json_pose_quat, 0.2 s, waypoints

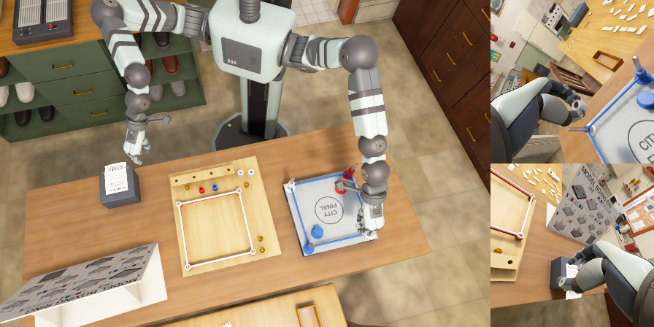R 563 -170 193, 0 1 -100, 100 0 0, 18, tips 13 18 104, 13 61 105, 5 36 62, -8 34 56. L 524 539 194, 0 0 -100, -84 -54 0, 14, tips 13 -26 104, 20 -53 106, 5 -52 105, -8 -36 46. Base. Camera 846 311 1137, -37 -16 -92, -37 93 -1
{"right": {"position": [0.563, -0.170, 0.193], "rotation": [0.000, -0.709, -0.706, -0.003], "gripper": 0.018, "thumb": [0.013, 0.018, 0.104], "index": [0.013, 0.061, 0.105], "middle": [0.005, 0.036, 0.062], "ring": [-0.008, 0.034, 0.056]}, "left": {"position": [0.524, 0.539, 0.194], "rotation": [0.001, 0.877, -0.480, 0.001], "gripper": 0.014, "thumb": [0.013, -0.026, 0.104], "index": [0.020, -0.053, 0.106], "middle": [0.005, -0.052, 0.105], "ring": [-0.008, -0.036, 0.046]}, "base": [0.000, 0.000, 0.000]}

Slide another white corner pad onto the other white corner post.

{"right": {"position": [0.562, -0.170, 0.193], "gripper": 0.019, "ring": [-0.008, 0.034, 0.055]}, "left": {"position": [0.503, 0.579, 0.198], "rotation": [0.000, 0.878, -0.479, 0.000], "gripper": 0.000, "thumb": [0.013, -0.036, 0.101], "index": [0.019, -0.048, 0.104], "middle": [0.005, -0.048, 0.103], "ring": [-0.008, -0.035, 0.047]}}
